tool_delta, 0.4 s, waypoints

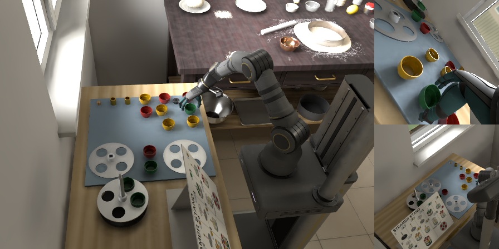R 96 1051 1124, -2 100 9, -96 0 -28, 64, tips 13 1 105, 17 77 106, 3 77 105. Base. Camera 1095, 5 72 69, 100 -8 0

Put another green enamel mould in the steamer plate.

R500500503500500500479t500509500i500491500m500489500
